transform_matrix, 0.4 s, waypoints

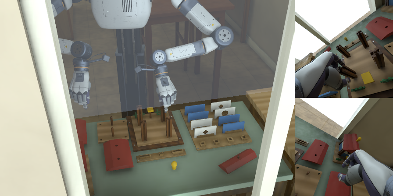R 547 -108 200, 0 0 -100, 100 0 0, 11, tips 15 28 125, 15 65 125, 6 43 74, -10 40 66, -21 39 59. L 419 207 92, 4 1 -100, -93 -37 -4, 23, tips 14 -21 124, 16 -75 125, 7 -44 73, -10 -40 66, -21 -39 60. Base. Camera 1729 257 1066, -81 -8 -57, -6 100 -4
right matrix: 0.002 1.000 -0.001 0.547 1.000 -0.002 0.001 -0.108 0.001 -0.001 -1.000 0.200; gripper: 0.011; thumb: 0.015 0.028 0.125; index: 0.015 0.065 0.125; middle: 0.006 0.043 0.074; ring: -0.010 0.040 0.066; little: -0.021 0.039 0.059
left matrix: 0.367 -0.929 0.043 0.419 -0.930 -0.367 0.005 0.207 0.011 -0.042 -0.999 0.092; gripper: 0.023; thumb: 0.014 -0.021 0.124; index: 0.016 -0.075 0.125; middle: 0.007 -0.044 0.073; ring: -0.010 -0.040 0.066; little: -0.021 -0.039 0.060
base: 0.000 0.000 0.000

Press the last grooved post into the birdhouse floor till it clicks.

right matrix: 0.002 1.000 -0.001 0.548 1.000 -0.002 0.000 -0.108 0.000 -0.001 -1.000 0.200; middle: 0.006 0.043 0.073
left matrix: 0.367 -0.929 0.042 0.419 -0.930 -0.367 0.004 0.207 0.012 -0.040 -0.999 0.098; gripper: 0.021; thumb: 0.015 -0.022 0.124; index: 0.015 -0.072 0.125; middle: 0.006 -0.044 0.076; little: -0.021 -0.039 0.059
